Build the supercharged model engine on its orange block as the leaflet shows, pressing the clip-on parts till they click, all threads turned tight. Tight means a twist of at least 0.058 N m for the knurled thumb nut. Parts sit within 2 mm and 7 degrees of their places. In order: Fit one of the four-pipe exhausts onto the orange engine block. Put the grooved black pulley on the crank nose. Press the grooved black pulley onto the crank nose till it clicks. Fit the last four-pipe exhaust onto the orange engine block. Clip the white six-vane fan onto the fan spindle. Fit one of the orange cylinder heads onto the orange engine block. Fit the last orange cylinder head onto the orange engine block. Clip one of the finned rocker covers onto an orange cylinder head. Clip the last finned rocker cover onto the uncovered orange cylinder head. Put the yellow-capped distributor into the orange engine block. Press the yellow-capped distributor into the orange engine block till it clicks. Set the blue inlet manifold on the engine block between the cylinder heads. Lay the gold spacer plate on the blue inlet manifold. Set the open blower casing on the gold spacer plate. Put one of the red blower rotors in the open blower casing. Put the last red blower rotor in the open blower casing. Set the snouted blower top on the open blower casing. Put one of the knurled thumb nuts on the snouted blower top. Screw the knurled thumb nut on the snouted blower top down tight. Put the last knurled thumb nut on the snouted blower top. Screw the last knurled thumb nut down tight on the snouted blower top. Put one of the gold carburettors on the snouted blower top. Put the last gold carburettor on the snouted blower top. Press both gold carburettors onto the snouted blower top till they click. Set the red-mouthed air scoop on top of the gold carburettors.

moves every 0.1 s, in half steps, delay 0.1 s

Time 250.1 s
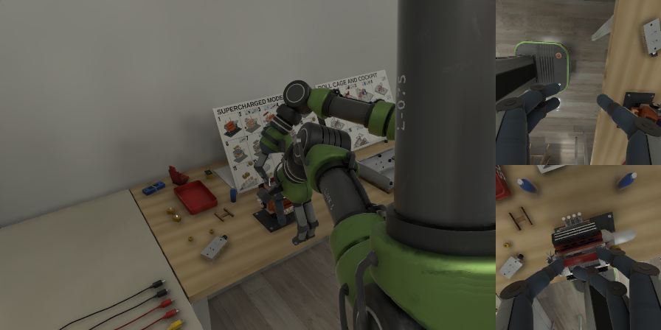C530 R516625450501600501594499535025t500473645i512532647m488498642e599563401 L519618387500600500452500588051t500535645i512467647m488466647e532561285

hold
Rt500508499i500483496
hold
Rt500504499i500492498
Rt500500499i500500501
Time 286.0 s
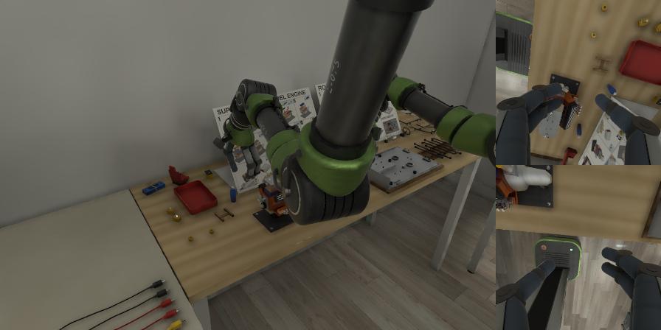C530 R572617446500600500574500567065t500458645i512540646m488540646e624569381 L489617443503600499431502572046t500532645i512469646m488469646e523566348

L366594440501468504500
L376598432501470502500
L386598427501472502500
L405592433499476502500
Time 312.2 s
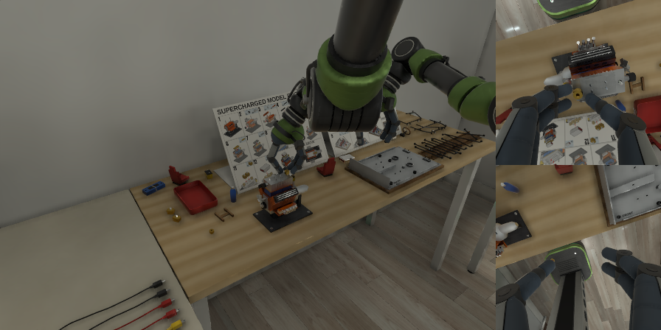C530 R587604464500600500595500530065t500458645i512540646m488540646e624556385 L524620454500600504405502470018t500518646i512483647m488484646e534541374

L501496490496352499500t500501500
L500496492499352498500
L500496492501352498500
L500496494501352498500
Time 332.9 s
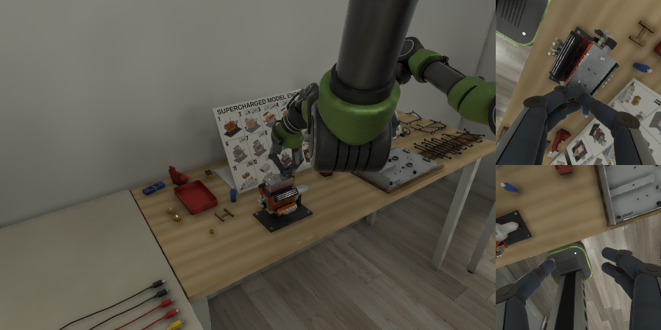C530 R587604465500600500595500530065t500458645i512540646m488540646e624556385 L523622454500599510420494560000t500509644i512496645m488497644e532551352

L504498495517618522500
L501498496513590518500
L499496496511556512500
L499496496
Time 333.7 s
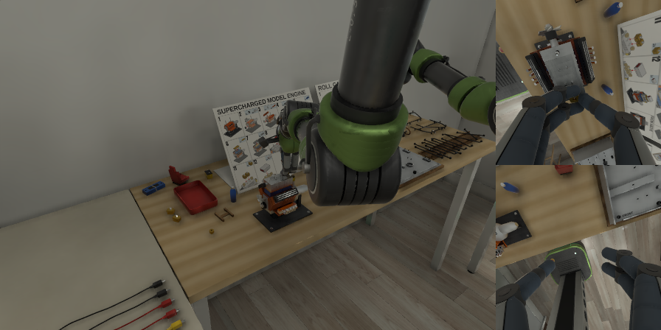C530 R588604464500600500595500530065t500458645i512540646m488540646e624556385 L524622454499598521485479597000t500508644i512494646m488502642e530554340

Lt500495498i500504498m500495502
Lt500501500i500498500m500489503
Lt500508501i500492501m500484504
Lt500509502i500491501m500482505
Lt500508501i500491501m500479505
Lt500504501i500492501m500477506
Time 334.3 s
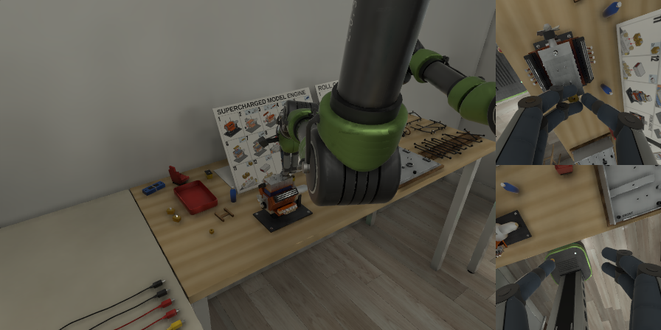C530 R587604465500600500595500530065t500458645i512540646m488540646e624556385 L524621455499598521485479597003t500514645i512489646m488499642e530554341

Lt500501500i500492501m500476506
Lm500476506
Li500498500m500476506
L495500496m500496501
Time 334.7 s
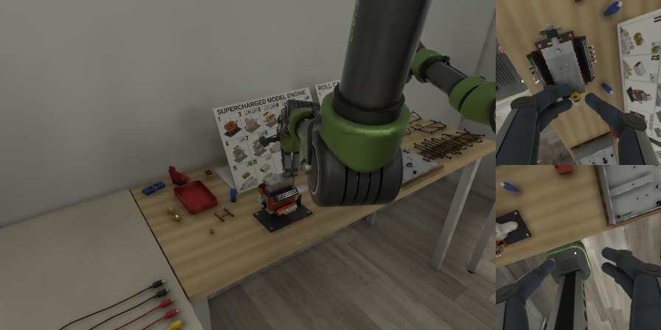C530 R588604464500600500595500530065t500458645i512540646m488540646e624556385 L525621454499598521485479597019t500518645i512483646m488481647e530554340

L497500495497482497500i500498501m500499501
L498498493494452492500i500499501m500501501
L497494495492422485500m500502501
L499494498491392483500i500500501m500502501
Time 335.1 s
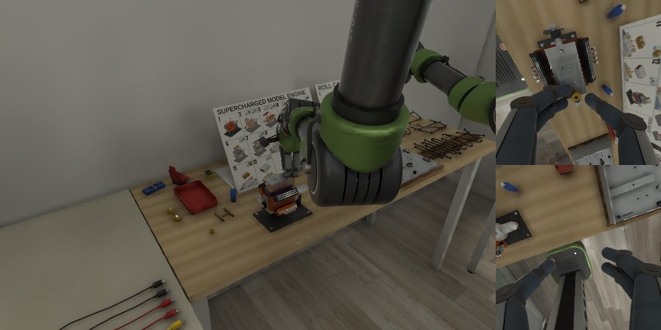C530 R587604464500600500595500530065t500458645i512540646m488540646e624556385 L524621453499598519478481596020t500518645i512482646m488479647e530554341

L498494499489370480500i500501500m500502500
L498494501489356482500i500502500m500503499
L497494503487348486500
L497494503485346487500m500502499
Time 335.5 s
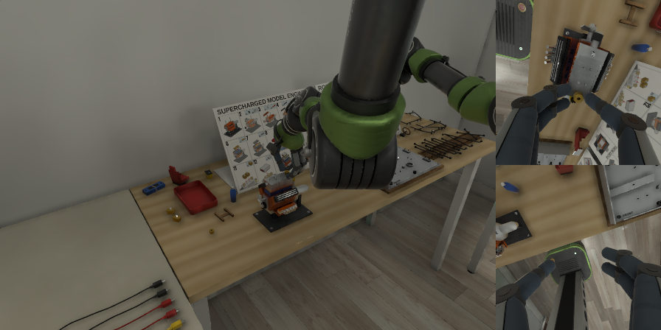C530 R587604464500600500595500530065t500458645i512540646m488540646e624556385 L524621453501599512425492566019t500518645i512482647m488481648e532552349

L498494501484344491500
L498494499483344493500
L499492498485344495500
L500492494487346496500
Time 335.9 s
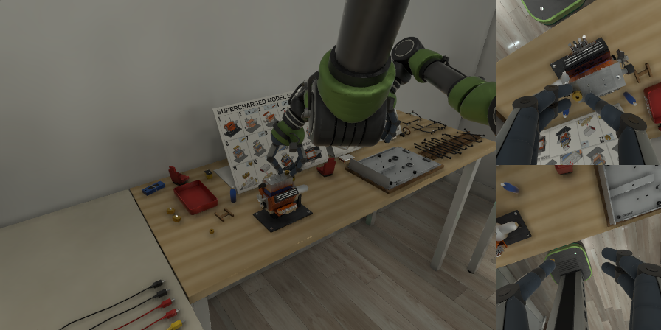C530 R587604464500600500595500530065t500458645i512540646m488540646e624556385 L524621454501600505400501491018t500518646i512484647m488483647e534544368

L502494486490346497500
L507496477495344496500
L513496470497344495500t500497499
L520496468498342493500t500497499
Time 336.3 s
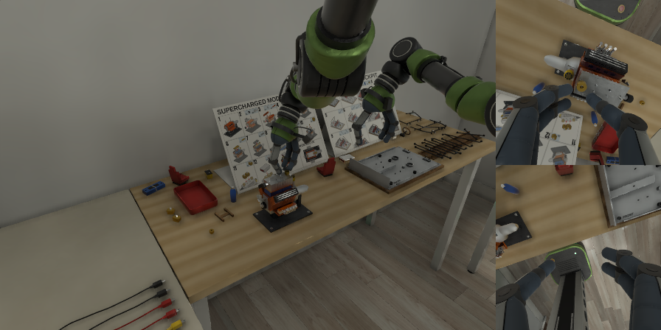C530 R587604465501600500595500530065t500458645i512540646m488540646e624556385 L522621457499600504438503421019t500519646i512484647m488483647e532531387

L509494484499342496500
L501498496497342495500t500501500
L498504501493348494500
L496504501493384494500
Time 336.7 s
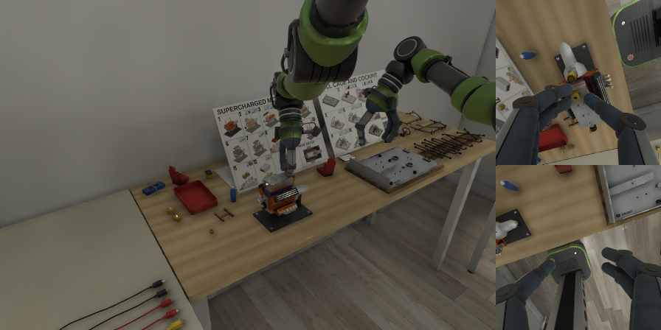C530 R588603463500600500595500530065t500458645i512540646m488540646e624556385 L525620452499600503516504401016t500516645i512484647m488483647e527527390

L498502499
hold
L504496495
hold
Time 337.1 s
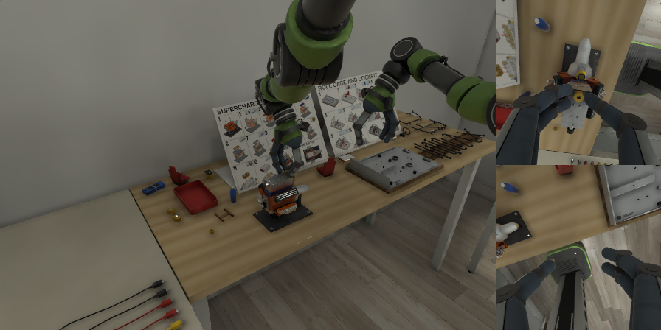C530 R587604464500600500595500530065t500458645i512540646m488540646e624556385 L524621453500600500561500421017t500517645i512484647m488483647e523529389

hold
L501500498t500498501i500504500m500503500
L501504496t500496501i500505500m500505500
Lt500496500i500506500m500505500
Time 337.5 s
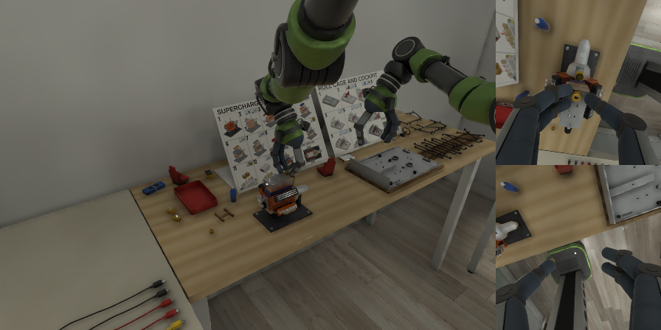C530 R588604464500600500595500530065t500458645i512540646m488540646e624556385 L525621453500600500562500421016t500517645i512484647m488484647e523529389

L502502494502506501500t500494500i500506500m500505500
L500500494504544501500t500494500i500506500m500505500
L500500494506590502500t500495500i500503500m500505500
L498500493504626501500t500497499i500503499m500503499
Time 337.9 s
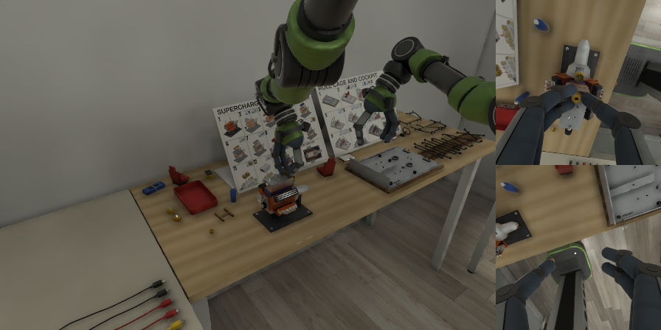C530 R587604464500600500595500530065t500458645i512540646m488540646e624556385 L525622453500600501558500419005t500512646i512490647m488489647e523529389

L495500494501646502500t500493496i500507497m500506497
L495500496497652503500t500488494i500510495m500509495
L495498496495648503500t500487494i500510495m500509496
L497496497495610503500i500510495m500509496
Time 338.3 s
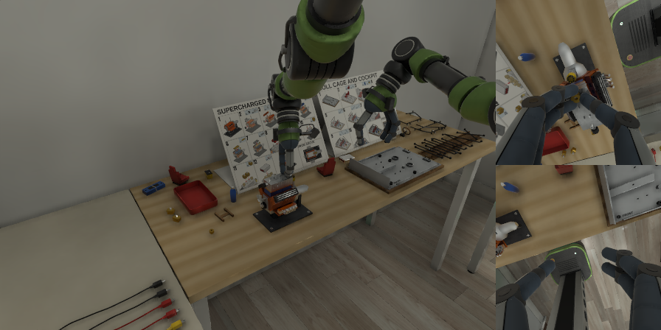C530 R587604464500600500595500530065t500458645i512540646m488540646e624556385 L524622452501600503493503400001t500510645i512492647m488492646e528527391

L497496495495566503500m500507497
L499496496498530501500i500512495
hold
hold
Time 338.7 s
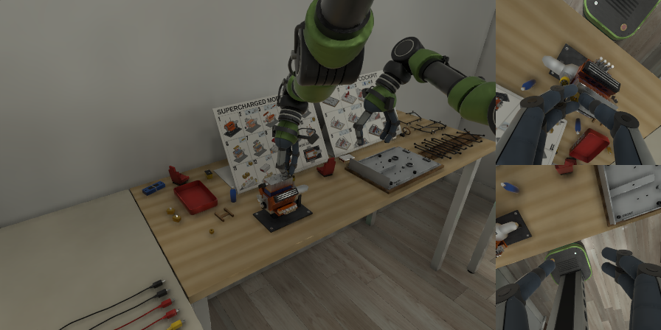C530 R587604464500600500595500530065t500458645i512540646m488540646e624556385 L524622452501600500449500414000t500509645i512490647m488495645e531529389

hold
L501496496500516500500i500514494m500504498
L501496498500528500500
L501496496500528500500
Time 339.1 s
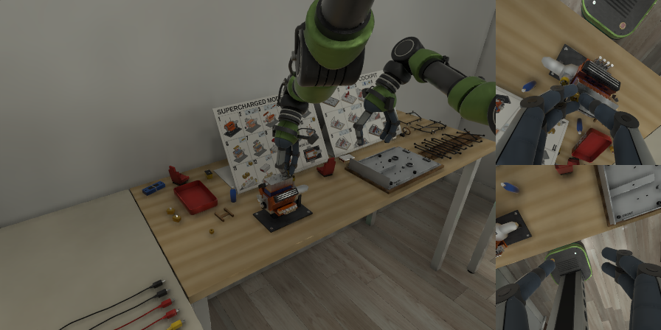C530 R587604464500600500595500530065t500458645i512540646m488540646e624556385 L524622452501600500446500416000t500509645i512490647m488495645e532529389

Li500512495m500505498
L501496496
hold
hold
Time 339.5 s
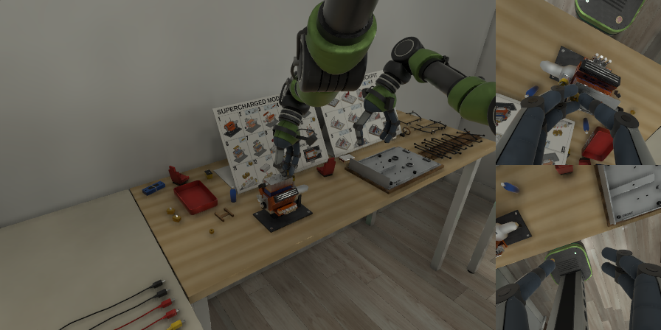C530 R587604464500600500595500530065t500458645i512540646m488540646e624556385 L524622452501600499437500422000t500509644i512491647m488495645e532531387

hold
Lt500491496i500509496m500503498
Lt500498498i500503498m500497500
Lt500506500i500495499m500491501
Lt500509501i500493500m500489502
L501496496t500508501i500493500m500490501
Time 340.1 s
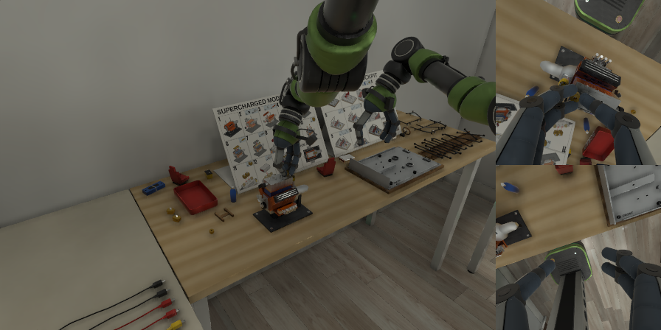C530 R587604464500600500595500530065t500458645i512540646m488540646e624556385 L524622453501600500437500423003t500511644i512489647m488492645e532531387

Lt500507501m500492501
Lt500507501i500498500m500498500
Lt500506502
Lt500506502i500501500
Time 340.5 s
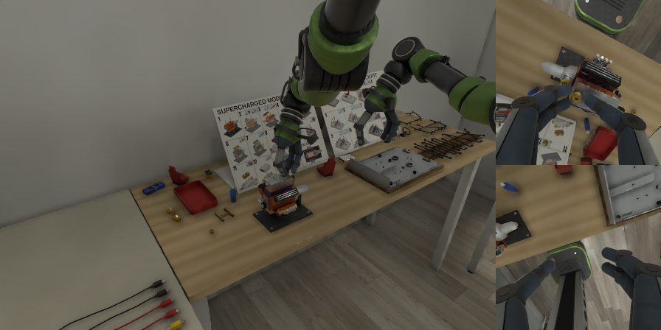C530 R588604464500600500595500530065t500458645i512540646m488540646e624556385 L524621453501600500436500423016t500516644i512483647m488482646e532531387

R499498498 L497498495t500506502m500501500
L497496497502480501500
L499494498502444501500t500507502
L499494498502408501500
L499494496504386499500t500506502
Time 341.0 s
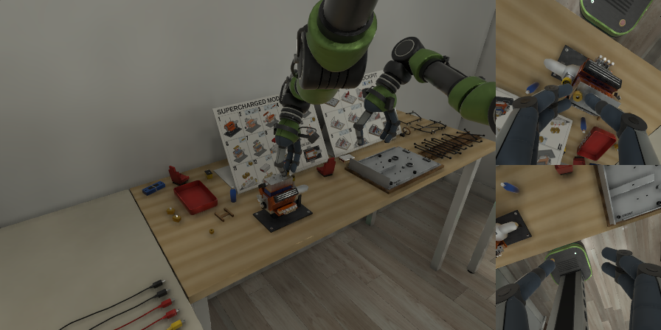C530 R588604464500600500595500530065t500458645i512540646m488540646e624556385 L524621453501600501448501415018t500518645i512484647m488483646e532530388

L500496494502376499500
L500496494501372498500t500498500
L499498496497372497500t500495499
L499500496497372497500
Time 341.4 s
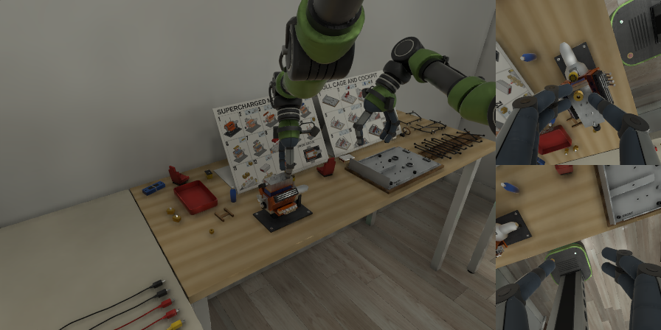C530 R587604464500600500595500530065t500458645i512540646m488540646e624556385 L524621453500600503510503401021t500521647i512484647m488483646e528527391

L501502496495392496500
L501500496497428497500
hold
L499498496
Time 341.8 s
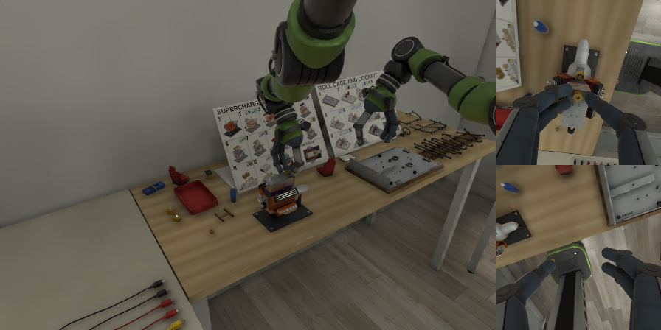C530 R587604464500600500595500530065t500458645i512540646m488540646e624556385 L524621453500600500561500421018t500518646i512484647m488483646e523528389

hold
hold
hold
L502502494t500494500i500505500m500505500
L504504495
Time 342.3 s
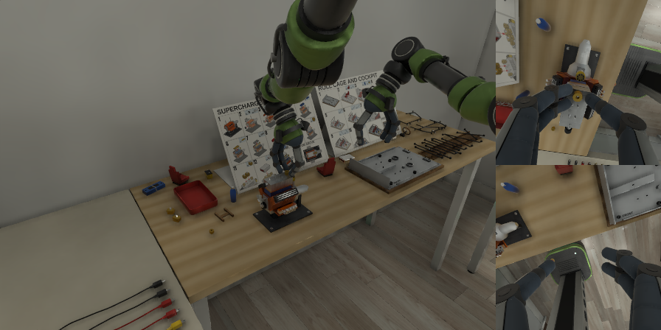C530 R587604464500600500595500530065t500458645i512540646m488540646e624556385 L524621453500600500562500422018t500518646i512484647m488483646e523529388

Lt500494500i500505500m500505500
L504502495502508501500t500494500i500505500m500505500
L502500494504544501500t500499500i500505500m500505500
L500500494506590502500i500505500m500501500
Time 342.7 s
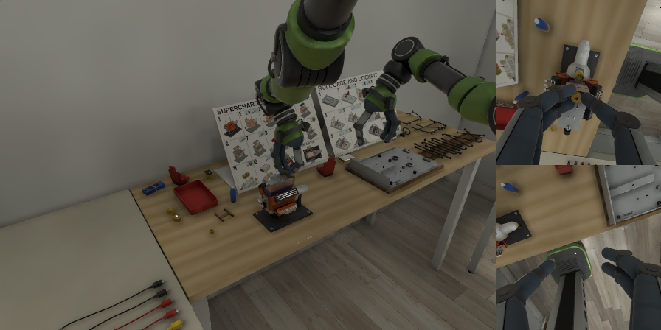C530 R587604464500600500595500530065t500458645i512540646m488540646e624556385 L525622453500600500562500421006t500512646i512489647m488488647e523529389

L496500493505626504500t500498499m500502499
L496500493501646502500t500493497i500504498m500505498
L496500493497652503500t500487495i500506497m500509497
L495498494495648503500t500485493i500508495m500511495
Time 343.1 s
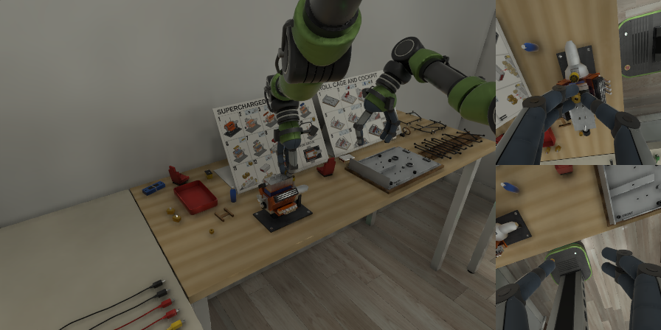C530 R588604464500600500595500530065t500458645i512540646m488540646e624556385 L525622453500600503513503401003t500511645i512492647m488490647e527528390

L495496496493610502500t500486494i500509496
L499496498495568503500i500508496m500509496
hold
L501496496499512502500
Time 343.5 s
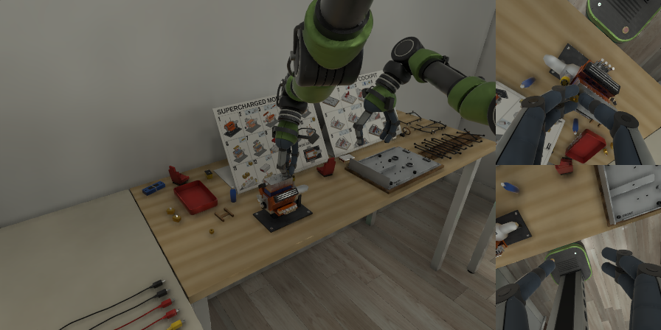C530 R587604464500600500595500530065t500458645i512540646m488540646e624556385 L524622452501600500451501413000t500508645i512492646m488493645e531529389

hold
hold
hold
L501498496500514500500
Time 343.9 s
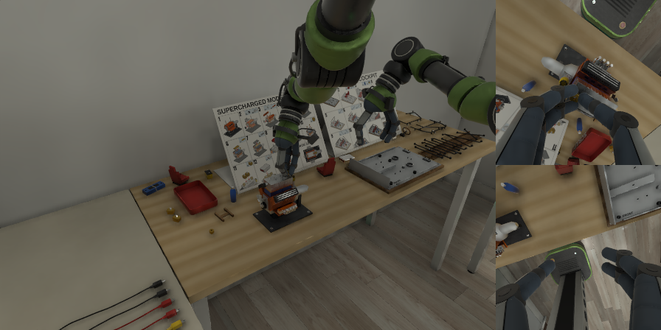C530 R587604464500600500595500530065t500458645i512540646m488540646e624556385 L524622452500600500447500415000t500508645i512491646m488493645e532529388

L501496498500528500500
L501496496500528500500
hold
hold
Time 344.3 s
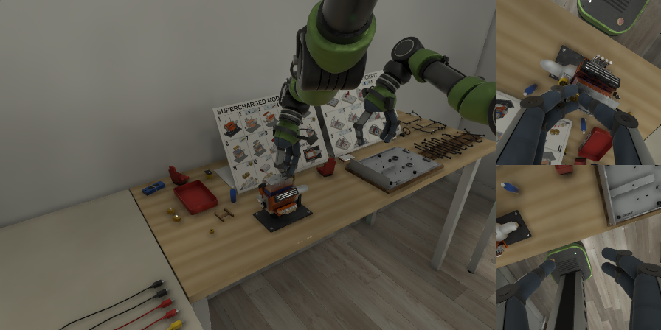C530 R587604464500600500595500530065t500458645i512540646m488540646e624556385 L524622452500600500439500421000t500508644i512491647m488494645e532531387

hold
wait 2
Lt500491495i500509496m500504498
Lt500499498i500501498m500497499
Lt500509501i500493500m500489501
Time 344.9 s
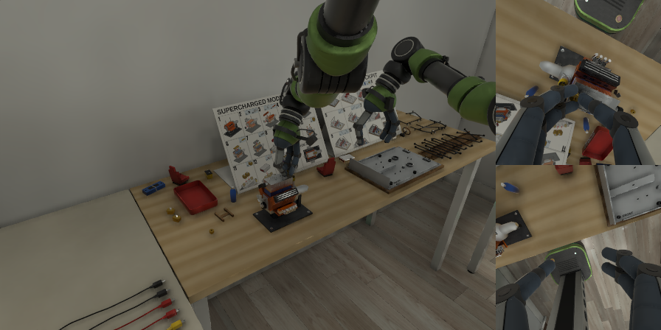C530 R587604464500600500595500530065t500458645i512540646m488540646e624556385 L523622452500600500437500423000t500508644i512491647m488494645e532531386

L503498497t500512501i500491500m500487501
Lt500512501i500491500m500489501
L499500496t500510501i500495500m500493501
Lt500510502m500498501
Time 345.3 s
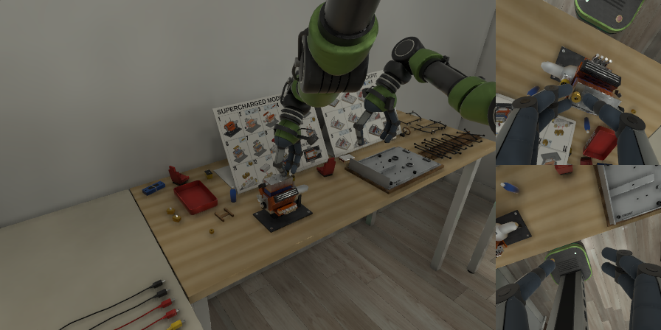C530 R588604464500600500595500530065t500458645i512540646m488540646e624555385 L524621453500600500436500423016t500515644i512482646m488482646e533531387

Lt500509502
Lt500510503m500501500
hold
L496492493t500510503
L495476490t500511503
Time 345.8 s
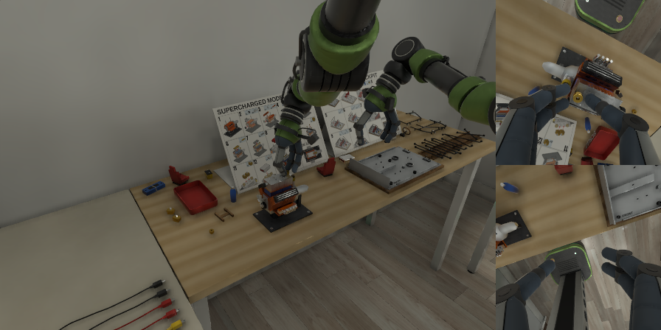C530 R588604464500600500595500530065t500458645i512540646m488540646e624556385 L525621453500600500436500423020t500518644i512480646m488480647e533531387

L493456494503504497500
L493436504510514488500t500501500
L486428504515530477500t500494499
L473436494518548468500t500493499
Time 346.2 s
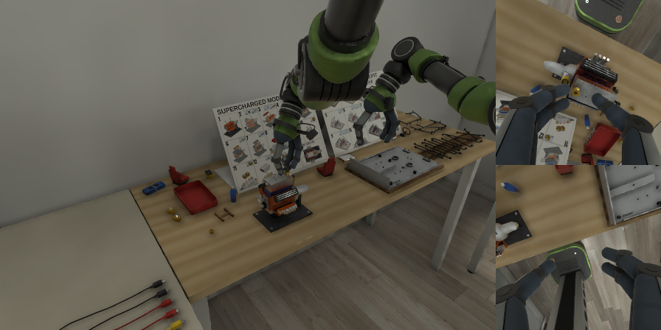C530 R587604464500600500595500530065t500458645i512540646m488540646e624556385 L524616453502600501435502424030t500527647i512480646m488480647e532535382

L458452479519566464500
L443468467518576466500
L429486458518584474500
L416502452517588484500
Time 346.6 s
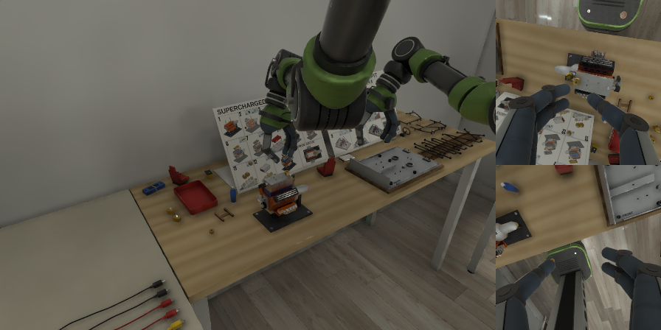C530 R588604464500600500595500530065t500458645i512540646m488540646e624556385 L519608452521598507418522447023t500521646i512480646m488480647e527543371

L404520449517590492500
L394536450516590503500
L385554452516588511500
L377570456515586519500
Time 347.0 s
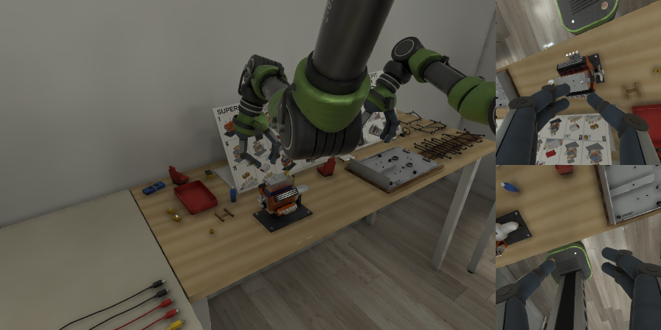C530 R587604464500600500595500530065t500458645i512540646m488540646e624556385 L506610445531595503405531492023t500521646i512480646m488480647e523548360

L373586458514582525500
L374598461512578531500
L382608463511572534500
L391614466511564534500
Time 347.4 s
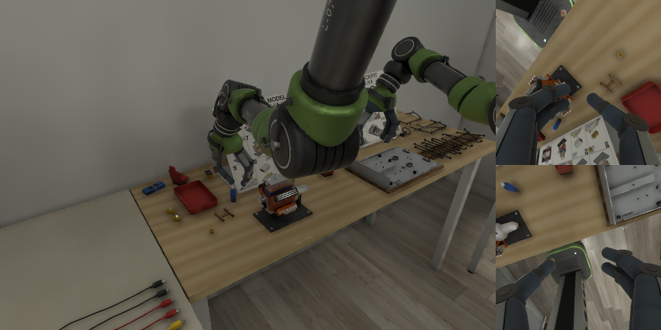C530 R587604464500600500595500530065t500458645i512540646m488540646e624556385 L486621439521598498409521536023t500521646i512480646m488480647e520550353

L411614470510554530500
L433608474508542523500
L458586481506530516500
L479554487
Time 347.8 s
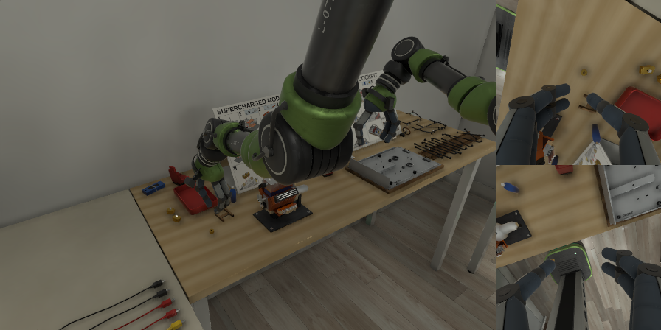C530 R587604464500600500595500530065t500458645i512540646m488540646e624556385 L471639434505600498423505563023t500521646i512480646m488480647e517550352

hold
hold
L501502496501500502500
hold
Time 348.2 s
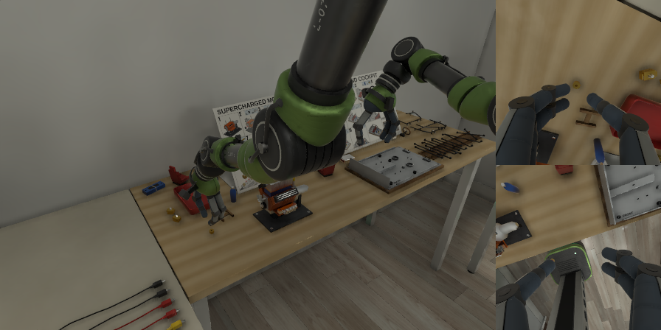C530 R587604464500600500595500530065t500458645i512540646m488540646e624556385 L468646433501600499428501569023t500521646i512480646m488480647e515550353

L501500498
hold
hold
L501522498
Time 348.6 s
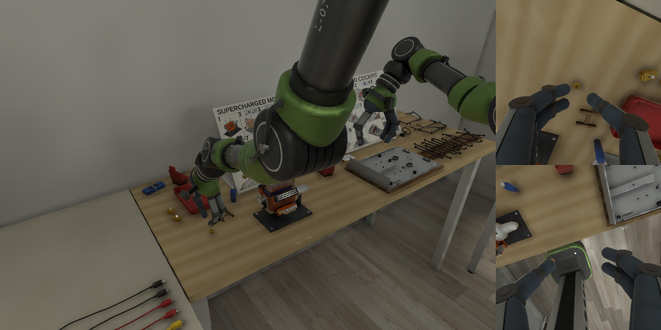C530 R587604464500600500595500530065t500458645i512540646m488540646e624556385 L468646433500600500428500569023t500521646i512480646m488480647e515550353

L501544498
L501558498
L500554500
L501544498
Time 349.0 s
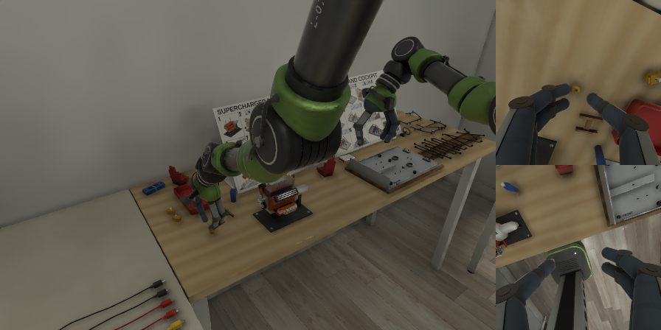C530 R587604464500600500595500530065t500458645i512540646m488540646e624556385 L468651433500600500427500569023t500521646i512480646m488480647e513548356

L501532496
hold
hold
hold
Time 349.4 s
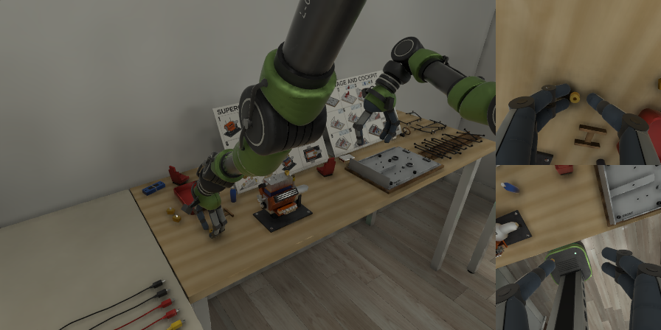C530 R587604464500600500595500530065t500458645i512540646m488540646e624556385 L467657433500600500428500569022t500520646i512480646m488480647e510544363

hold
hold
L503502497t500496500i500504500m500504500
Lt500495500m500505500
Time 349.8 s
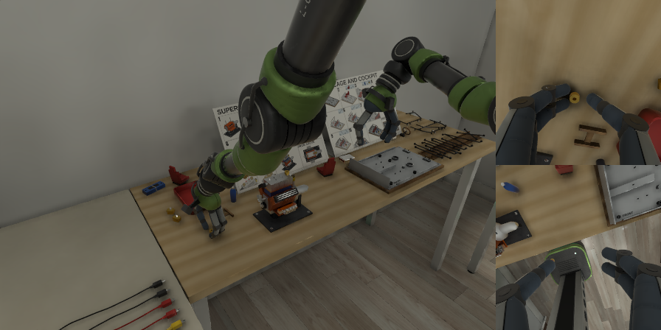C530 R587604464500600500595500530065t500458645i512540646m488540646e624555385 L467657433500600500428500569022t500520645i512480646m488481647e510544363

Lt500495500i500504500
Lt500495500i500505500m500505500
Lt500495500m500505500
Lt500495500i500505500m500505500
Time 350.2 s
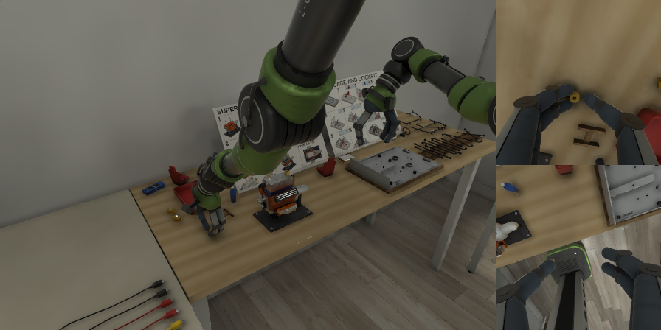C530 R587604464500600500595500530065t500458645i512540646m488540646e624556385 L467657434500600500428499569012t500515646i512486646m488486647e510544363

Lt500495500i500505500m500505500
Lt500495500i500505500m500505500
Lt500498499i500501499m500501499
Lt500495497i500503498m500503498
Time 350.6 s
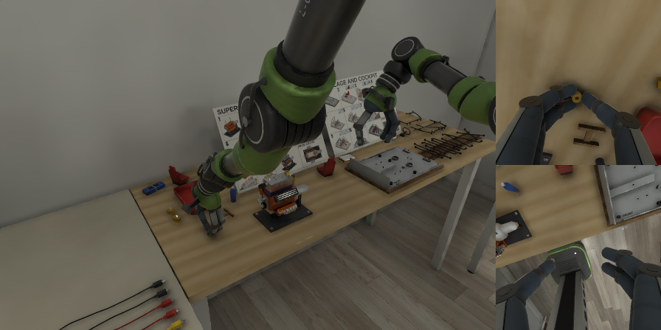C530 R587604464500600500595500530065t500458645i512540646m488540646e624556385 L467657434499600500428499569005t500512646i512489647m488491647e510544363

hold
hold
L502498494t500497499
L500484494
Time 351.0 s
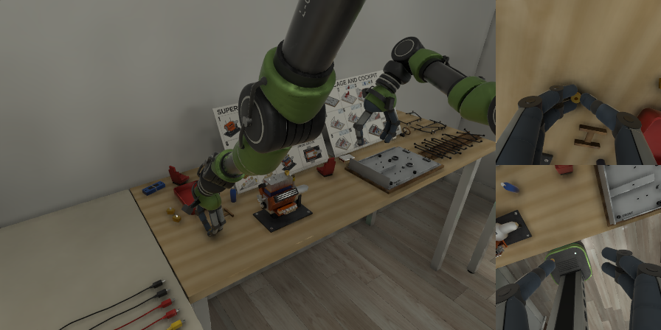C530 R587604464500600500595500530065t500458645i512540646m488540646e624556385 L468657433500600500428500569003t500511644i512490646m488491646e510544363

L503466497501498498500
L514448508510486488500
L532440520521472477500
L547446532531456465500
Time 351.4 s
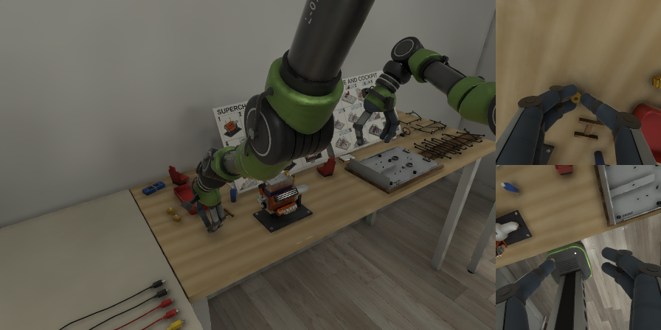C530 R587604464500600500595500530065t500458645i512540646m488540646e624556385 L469653434502600502425501566003t500511644i512490646m488491646e512547359

L557454542538446455500t500497500
L560460551540440449500t500498500i500502500
L559462555541438445500
L555460556542438443500
